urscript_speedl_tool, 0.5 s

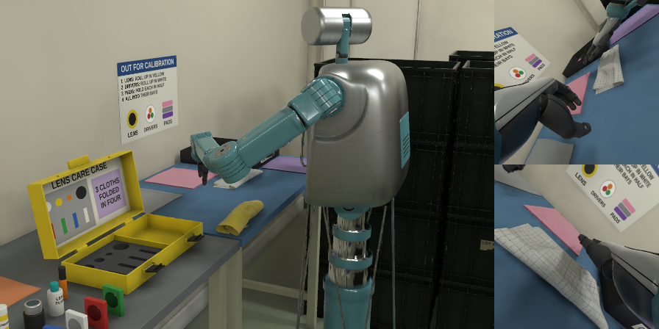R -11 627 2180, -23 97 10, -89 -25 39, 29, tips 55 104 74, 27 143 97, 4 153 102. L -150 575 1960, -4 97 25, 15 26 -96, 40, tips 15 -19 124, 21 -74 125, 4 -74 125. Base. Camera 1462, 0 26 97, 100 -1 0

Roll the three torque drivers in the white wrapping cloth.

speedl(in_tool([0.005, -0.019, -0.044, 0.14, 0.00, 0.00]), a=5) # right
rq_move(177) # right
set_thumb([0.000, 0.000, 0.000]) # right
set_index([0.000, 0.000, 0.000]) # right
set_middle([0.000, 0.000, 0.000]) # right
speedl(in_tool([0.000, 0.000, 0.000, 0.00, 0.00, 0.00]), a=5) # left
rq_move(149) # left
set_thumb([0.000, 0.000, 0.000]) # left
set_index([0.000, 0.000, 0.000]) # left
set_middle([0.000, 0.000, 0.000]) # left
set_base([0.000, 0.000, 0.000])
